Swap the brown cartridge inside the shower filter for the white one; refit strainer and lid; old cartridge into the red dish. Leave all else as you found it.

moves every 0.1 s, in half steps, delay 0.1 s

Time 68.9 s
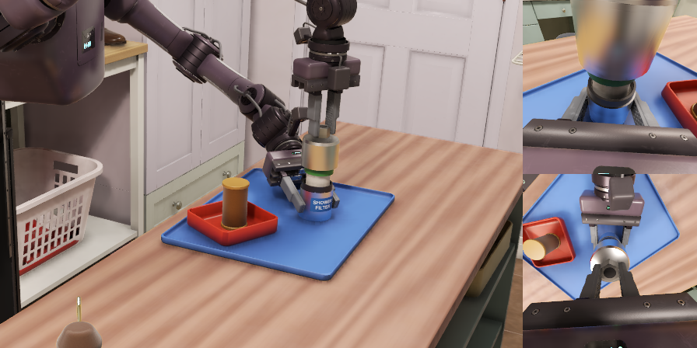C520 R532607603500600500584500554024e466516567 L533638600538539416409500458058e468601723

R497530500
R496524501
R496520501
R497518500
hold
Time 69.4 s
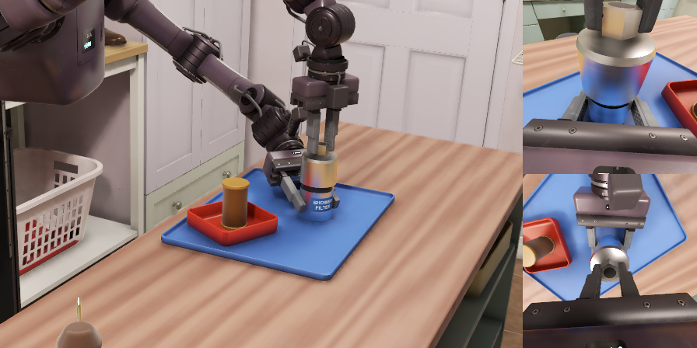C520 R532614603500600500584500554024e468519566 L533638600539539416409500458058e468601723

R497502500
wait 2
R497500500499544499500
R497500500499588499500
R497500500501604499500
R499502499501604499500
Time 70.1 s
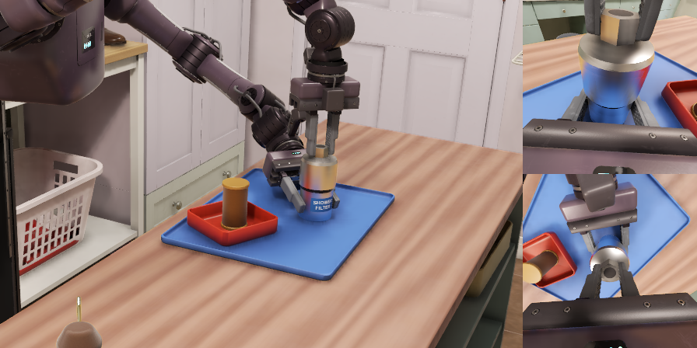C520 R532614603500600499599500515024e470523564 L533638600539539416409500458058e468601723

R497500500501606499500
R497500500500606497500e510522496
R499502501501606499500e505508503
R499500501501604499500e504504504
R499500501500604497500e505508503
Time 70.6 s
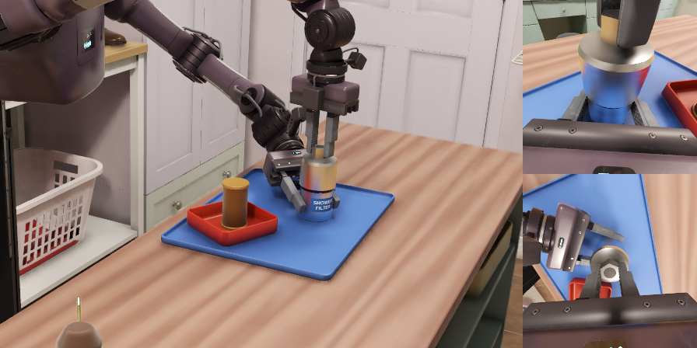C520 R531614603500600500566500425024e471526563 L533638600539539417409500458058e468601723

R500500500500604497500e503504503
R499500499501604499500e503504503
R499500499500606497500e503504503
R497500500500606497500e503504503
R499500501500604497500e503506503
